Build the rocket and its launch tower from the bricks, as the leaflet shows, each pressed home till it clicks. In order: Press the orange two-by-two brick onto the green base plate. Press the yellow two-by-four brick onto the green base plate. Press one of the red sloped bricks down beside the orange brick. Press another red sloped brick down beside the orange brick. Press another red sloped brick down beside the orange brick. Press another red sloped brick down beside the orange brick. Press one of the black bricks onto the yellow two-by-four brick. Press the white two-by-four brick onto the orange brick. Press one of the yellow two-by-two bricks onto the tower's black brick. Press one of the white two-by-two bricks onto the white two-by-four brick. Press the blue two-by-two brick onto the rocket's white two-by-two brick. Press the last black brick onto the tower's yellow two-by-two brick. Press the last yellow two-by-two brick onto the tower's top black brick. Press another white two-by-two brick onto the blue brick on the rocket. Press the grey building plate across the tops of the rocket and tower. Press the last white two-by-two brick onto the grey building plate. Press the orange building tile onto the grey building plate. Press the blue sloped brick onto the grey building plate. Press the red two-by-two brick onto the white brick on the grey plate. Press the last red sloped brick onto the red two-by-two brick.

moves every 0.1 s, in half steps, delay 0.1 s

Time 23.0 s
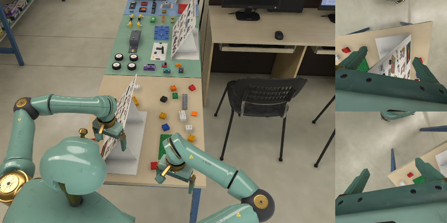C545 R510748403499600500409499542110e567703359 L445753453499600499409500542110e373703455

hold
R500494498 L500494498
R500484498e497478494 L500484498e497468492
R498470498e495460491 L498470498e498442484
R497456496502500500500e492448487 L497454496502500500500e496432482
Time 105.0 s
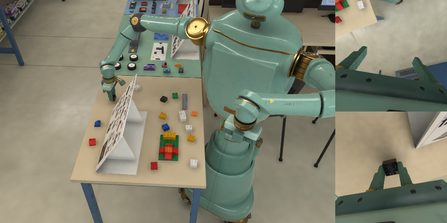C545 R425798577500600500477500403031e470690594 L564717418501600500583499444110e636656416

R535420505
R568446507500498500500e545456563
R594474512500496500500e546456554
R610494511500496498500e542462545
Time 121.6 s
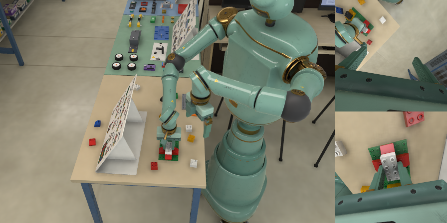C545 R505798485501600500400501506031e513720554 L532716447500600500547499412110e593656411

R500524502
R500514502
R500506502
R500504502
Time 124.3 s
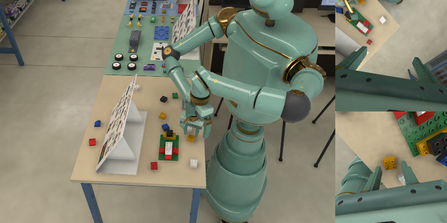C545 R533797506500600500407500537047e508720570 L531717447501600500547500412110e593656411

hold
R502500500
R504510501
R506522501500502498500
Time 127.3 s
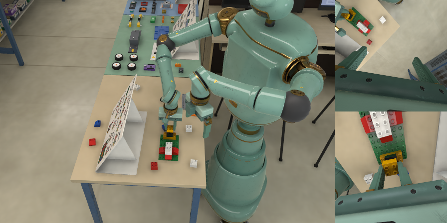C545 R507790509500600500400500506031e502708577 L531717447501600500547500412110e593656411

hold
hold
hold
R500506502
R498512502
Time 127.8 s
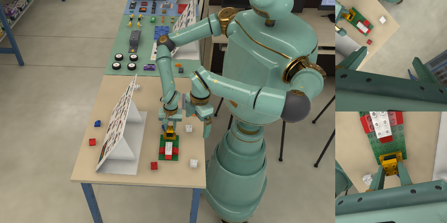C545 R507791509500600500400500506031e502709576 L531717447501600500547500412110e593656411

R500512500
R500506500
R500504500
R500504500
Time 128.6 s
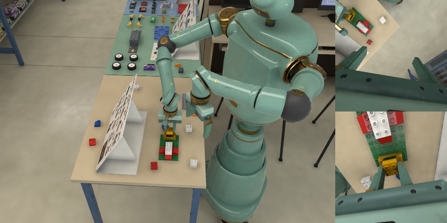C545 R507794509500600500400500506031e503710576 L532716447500600500547500412110e593656411

R500508502
R500502502
hold
hold
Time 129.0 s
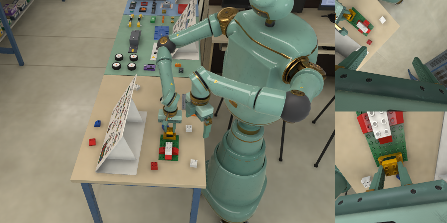C545 R507794509500600500400500506031e503710576 L531717447501600500547500412110e593656411

hold
R502502500500500500516 L513500488
L527500476
R502500500 L539498462
R502494500 L548498455
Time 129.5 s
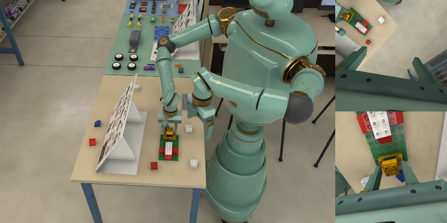C545 R507794509500600499400500506047e503711576 L534717444500600500547500412110e596656409

R500472500500498500500 L552500453
R500452500500492500500 L554500450
R507452491500478500500 L554500450
R517468476502462500500 L550500453
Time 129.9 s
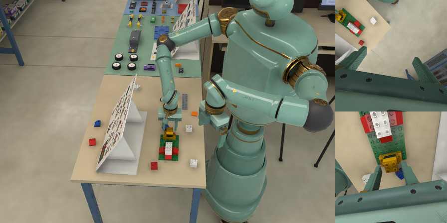C545 R507789509500600499400500503047e501707577 L544717434500600500547500412110e609658403

R530484456502448500500 L543500460
R538498440500440500500 L532500469
R547508429500436500500 L518498483
R550512425500434500500 L507498495
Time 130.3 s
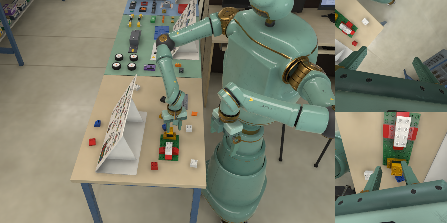C545 R512785501500600500405500468047e501704568 L553717426500600500547500411110e621661399

R552514422500434500500
R552516422500434500500
R550516425500434500500
R549518427500436500500
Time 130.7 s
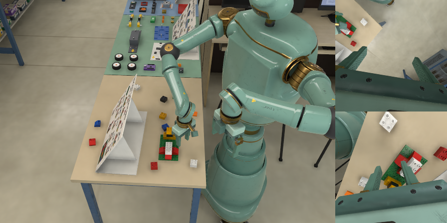C545 R523788484500600500431500427047e507704549 L554716425500600500546500411110e621661399

R546520433500438500500
R541522442500442500500
R527530462498452500500
R512534482498466500500
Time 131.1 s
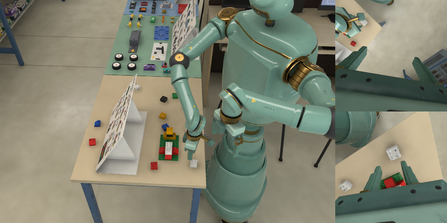C545 R533793470500600501471501404047e518706533 L554716425501600500547500411110e621661399

R501524496500482500500
R500508500500494500500
hold
hold
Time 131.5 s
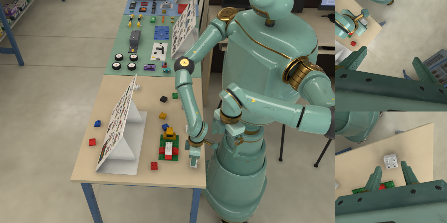C545 R535798468500600500487500401047e522709531 L554716425501600500547500411110e621661399

hold
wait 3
R500498502
hold
hold
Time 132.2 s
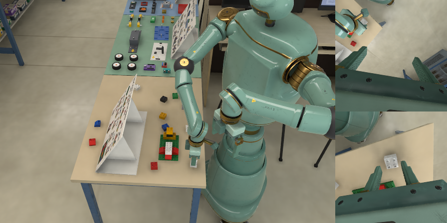C545 R535797468500600500487500401047e522709531 L554717425500600500547500411110e621661399

R500500500
R500506500
R504514499498502498500
R504522497
R502524498
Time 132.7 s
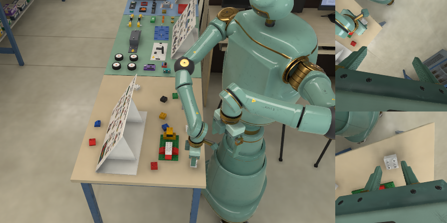C545 R535799468500600500486500401047e522710531 L554717425500600500547500411110e621661399

R502522500
R500516502
R500510502500500500500
R500504500
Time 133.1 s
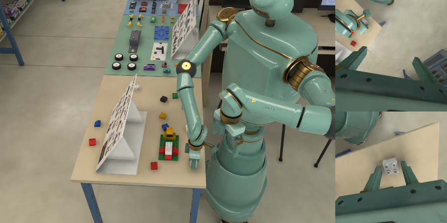C545 R535804467501600499485499401047e525713530 L554717425500600500547500411110e621661399

hold
hold
R500500500500500500473
hold
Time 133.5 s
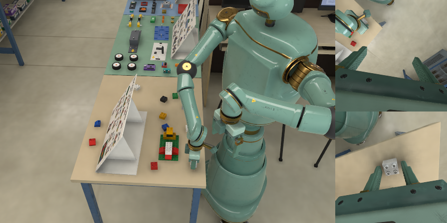C545 R535804467501600499485500401047e525714530 L554717425500600500547500411110e621661399

hold
hold
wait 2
R502496502
R500480502
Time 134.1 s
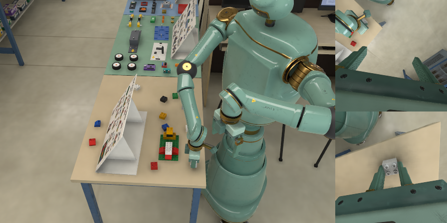C545 R535804467501600499485500401031e525714530 L554717425500600500547500411110e621661399

R495460505
R476450515500498500500
R451450529500496500500e452468537
R437452539502494500500
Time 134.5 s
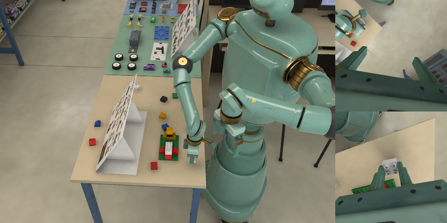C545 R531796469500600499487499401031e520709532 L554717425500600500547500411110e621661399

R427456546502494500500
R426462546502494500500
R424468547
R429478544502496500500
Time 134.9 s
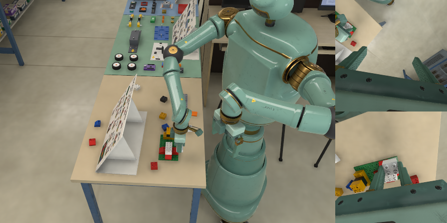C545 R516787479500600499491499400031e510702543 L554717425500600500547500411110e621661399

R437492541500494500500
R461516525
R485532510500498500500
R500526500
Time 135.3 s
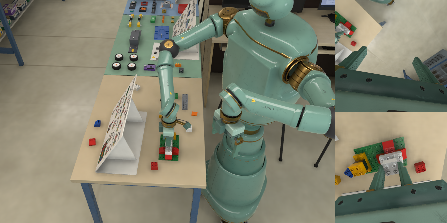C545 R505788485500600499494499400031e505699550 L554716425500600500547500411110e621661399

hold
hold
hold
R500506502
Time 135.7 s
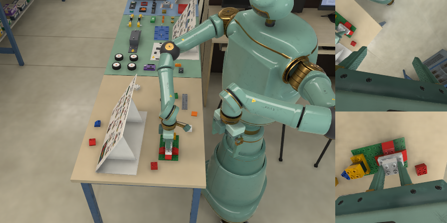C545 R505790485500600499494499400031e506702550 L554716425500600500547500411110e621661399

R502512500
R502510500
R502506500
hold
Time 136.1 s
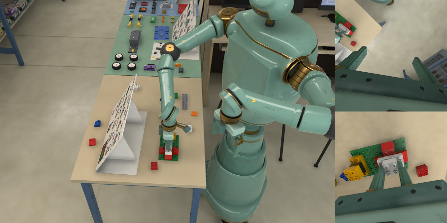C545 R505792485500600500494500400031e507703549 L554717425501600500547500411110e621661399

R500504500
R500512500
R500520500
hold
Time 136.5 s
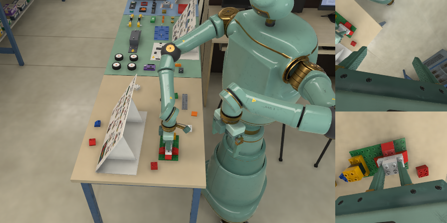C545 R505793485500600500494500400031e507703549 L554716425500600500547500411110e621661399

hold
R500508502
R500502502
hold
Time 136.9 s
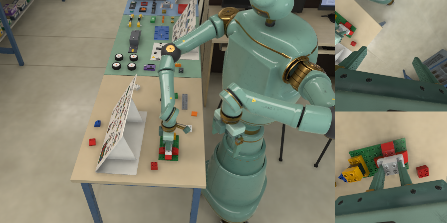C545 R505793485500600500494500400031e507704549 L554717425500600500547500411110e621661399

R500500500
hold
hold
R500500500500500500516
hold
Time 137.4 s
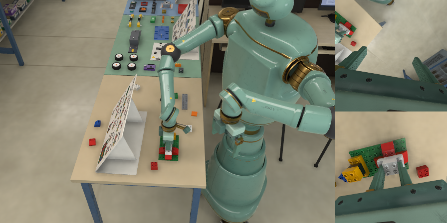C545 R505793485500600500494500400031e507704549 L554716425500600500547500411110e621661399

hold
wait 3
R502494500
R502470502500504500500
R499446506500512500500
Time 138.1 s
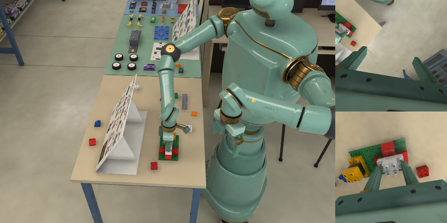C545 R505793485500600500494500400047e507703549 L554716425501600500547500411110e621661399

R498446529500528500500
R495462555500546500500
R493482586500560500500
R492498604500566500500e475502602
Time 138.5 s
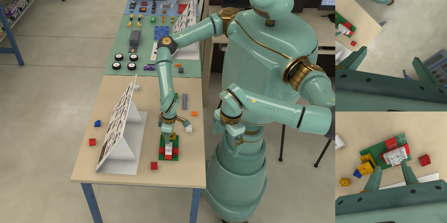C545 R505783491500600499475499403047e502697556 L554717425500600500547500411110e621661399

R491512612500566500500e484512609
R491522612500566500500
R492536602502562500500
R493548586502556500500
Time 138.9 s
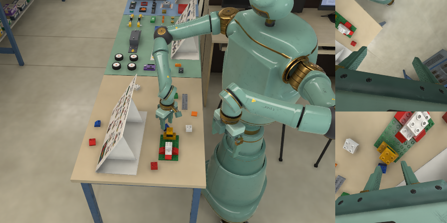C545 R502785513499600499433499426047e499698579 L554716425500600500547500411110e621661399

R497556553500544500500
R499552522500530500500
R501532506
R502512502500504500500
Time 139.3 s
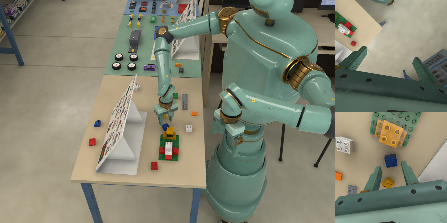C545 R501796525500600500412500452047e501705588 L554716425500600500547500412110e621661399

hold
R500498500
hold
hold
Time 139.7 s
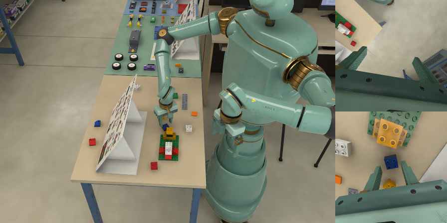C545 R501797526500600500411500454047e501706588 L554716425500600500547500411110e621661399

hold
R500498498
hold
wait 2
R500510500
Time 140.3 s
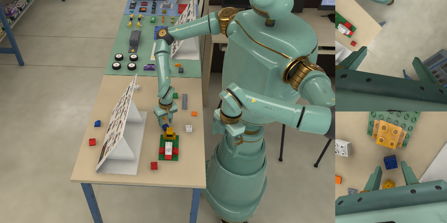C545 R501797525500600500411500454047e501706588 L554717425501600500547500411110e621661399

R500520502500502500500
R502526502
R502526500
R502522500
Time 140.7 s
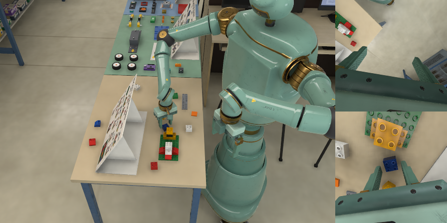C545 R501801525500600500411500455047e502708587 L554716425501600500547500411110e621661399

R500514500
R500508502
hold
hold
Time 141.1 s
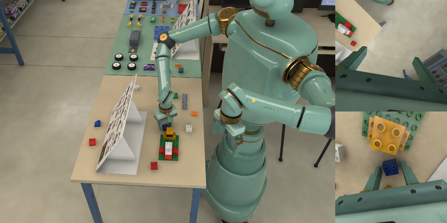C545 R501804525500600500411500455047e503710586 L554716425500600500547500411110e621661399

R500500500500500500473
hold
hold
hold
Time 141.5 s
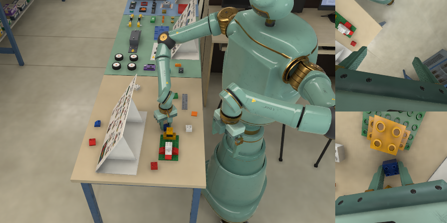C545 R501805525500600500411500455030e503710586 L554716425500600500547500411110e621661399

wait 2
R500494500
R500476500500502500500
R502452500500506500500
R503428492500514500500
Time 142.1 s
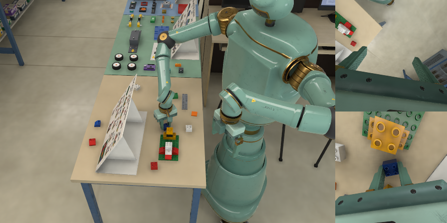C545 R501803525500600500411500455031e502709587 L554717425501600500547500411110e621661399

R501412480500520500500
R503412459500524500500
R508424436502528500500
R509446416502528500500
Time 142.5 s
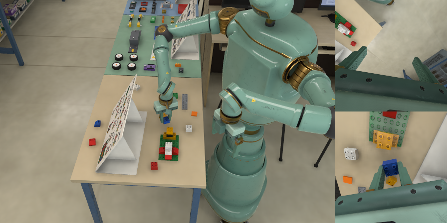C545 R502786521500600499406500467031e500701587 L554716425500600500547500411110e621661399

R509466402500528500500
R510480396500528502500
R510488396498526502500
R511504404498526502500
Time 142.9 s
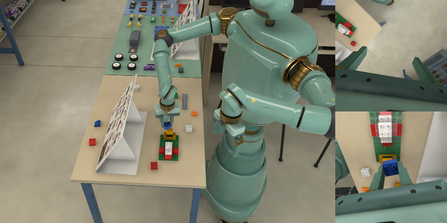C545 R504778501500600501401500488031e500700570 L554717425501600500547500411110e621661399

R509522420498524502500
R506540455498518502500
R500546486498510500500
R498532502
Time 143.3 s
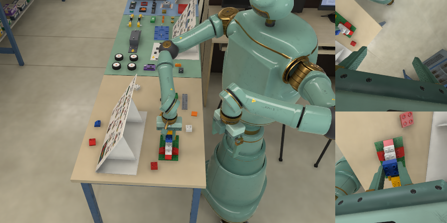C545 R506781485500600501400500504031e505704554 L554717425501600500547500411110e621661399

hold
hold
R502500500
hold
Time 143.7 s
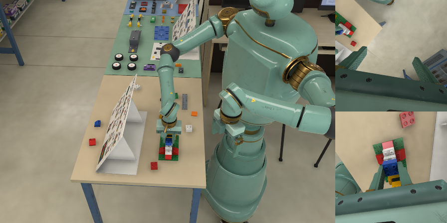C545 R505786485500600500400500506031e506707553 L554716425500600500547500411110e621661399

R502506502
R503512504498500500500
R502512502
R500508500
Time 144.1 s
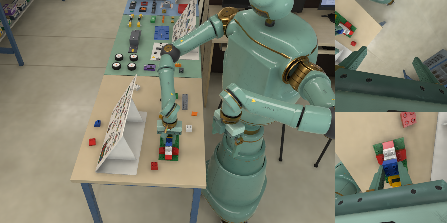C545 R506787485500600500400500506031e507708554 L554717425500600500547500411110e621661399

R500504500
R500506502
R500514502
R500522502
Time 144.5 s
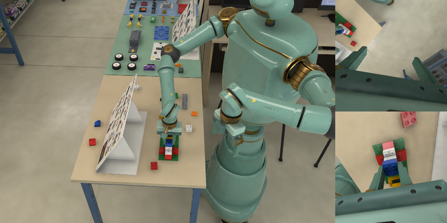C545 R506788485500600499400500506031e507708554 L554716425500600500547500411110e621661399

R500524502
R500522502
R500516502
R500512502
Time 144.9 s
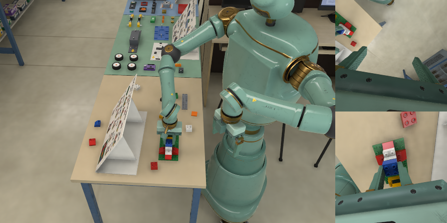C545 R506788485500600499400500506031e507708553 L555716425500600500547500411110e621661399

R500510502
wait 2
R500502500500500498500
R498498500
hold
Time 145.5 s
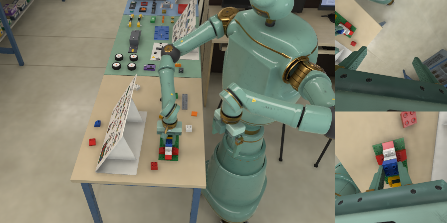C545 R506788485500600499400500506031e507708553 L554716425500600500547500411110e621661399

R500500502
R500502502
hold
R500500500
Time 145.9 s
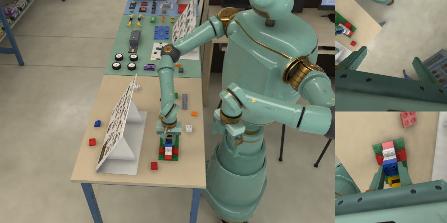C545 R505788485501600499400501506031e507708554 L554716425500600500547500411110e621661399

R502500498
R502500500
R502500502
R501500504
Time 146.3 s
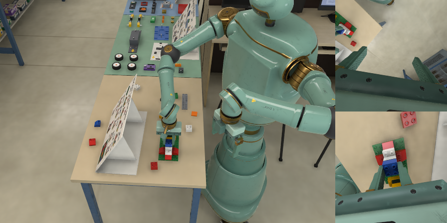C545 R505788485501600499400501506031e507708553 L554716425500600500547500411110e621661399

R498502502
R500510502
R502518500
R502518500
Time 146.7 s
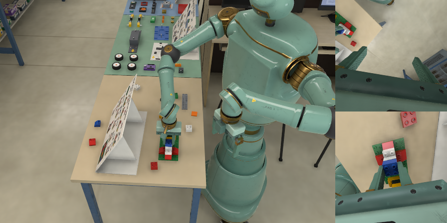C545 R505788485501600499400501506031e507708554 L554716425500600500547500411110e621661399

hold
R502506500
R502502500
R502500500
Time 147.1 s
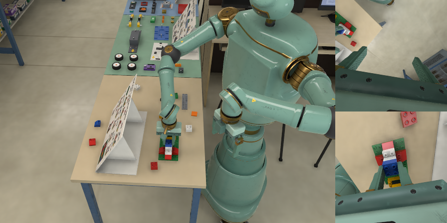C545 R505789485501600500400501506031e507709553 L554717425501600500547500411110e621661399

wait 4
R500500502
hold
hold
hold
R502502502500500500516
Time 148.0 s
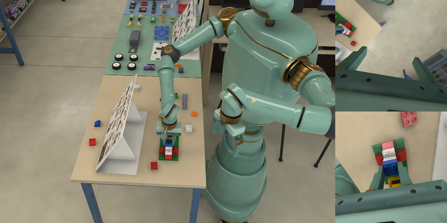C545 R506789485501600499400501506031e507709553 L554716425500600500547500411110e621661399

hold
hold
R500498500
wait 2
R500482500
